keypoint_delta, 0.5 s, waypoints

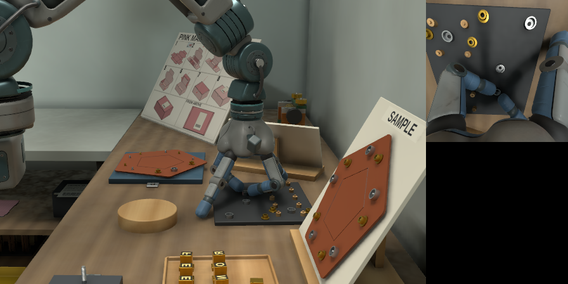R 62 360 937, 1 100 0, -76 1 66, 13, tips 0 -16 127, 124 0 139, 0 16 127, -124 0 138. Base. Camera 358, 0 26 97, 100 0 0

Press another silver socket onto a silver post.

R500500500494500505506500495t500504499i499500501m500496499r503500503 B500500500
